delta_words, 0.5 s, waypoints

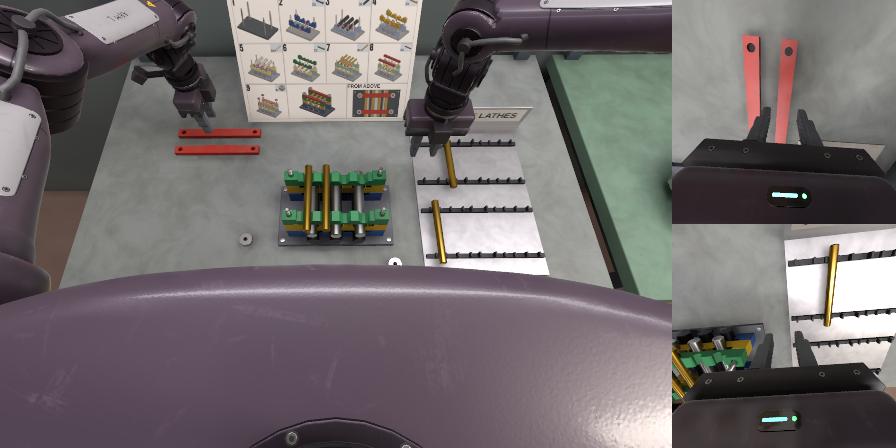R 182 543 383, 0 100 0, 100 0 1, 30. L -313 620 523, 0 100 0, -1 0 100, 38. Base. Head 0 68. Camera 670, 0 93 37, 100 0 0

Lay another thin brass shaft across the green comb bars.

R right 100 down 68 away 47 tipaway 0 L right 1 B500500500
